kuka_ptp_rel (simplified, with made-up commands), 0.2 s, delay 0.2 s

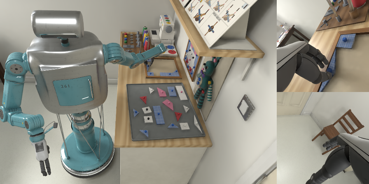R joints 12 26 -26 128 5 -88 36, 422 -185 47, 0 0 -100, 100 0 0, 96, tips 15 -12 123, 21 106 124, 4 106 125. L joints -33 30 112 57 -9 -109 104, -289 624 45, -1 0 -100, 77 63 -1, 21, tips 14 -27 125, 24 -63 126, 6 -63 125. Torso joints 311. Base. Camera 1007 38 986, -69 28 -67, 32 95 6

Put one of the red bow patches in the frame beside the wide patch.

R: PTP_REL {A1 -0.07, A2 -0.01, A3 -0.03, A4 -0.11, A5 -0.05, A6 0.14, A7 0.01}
L: PTP_REL {A1 8.56, A2 -1.35, A3 1.01, A4 10.18, A5 -9.83, A6 -1.38, A7 -10.12}
L: GRIP(28.2)
